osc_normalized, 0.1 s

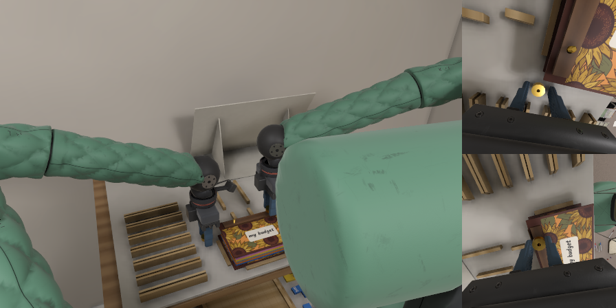R 621 -173 78, 0 0 -100, -100 4 0, 25. L 637 13 24, 0 0 -100, -100 0 0, 38. Base. Camera -32 198 702, 80 -31 -52, -37 -93 -1

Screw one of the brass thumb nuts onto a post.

[0.000, 0.000, 0.000, 0.001, 0.001, 0.027, 0.66, 0.000, 0.000, 0.000, 0.000, 0.000, 0.000, 0.31, 0.000, 0.000, 0.000]
